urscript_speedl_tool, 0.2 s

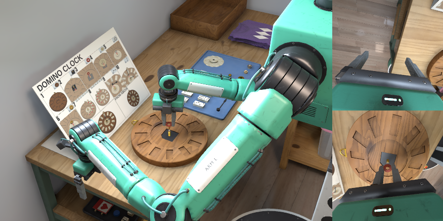R -9 1063 1213, 0 100 0, 99 0 -15, 23. L -247 1034 894, 0 100 0, 49 0 87, 110. Base. Camera 1155, -1 64 77, 100 2 0

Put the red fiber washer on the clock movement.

speedl(in_tool([0.000, 0.001, 0.052, 0.00, 0.00, 0.00]), a=5) # right
rq_move(222) # right
speedl(in_tool([0.000, 0.000, 0.000, 0.00, 0.00, 0.00]), a=5) # left
rq_move(0) # left
set_base([0.000, 0.000, 0.00])
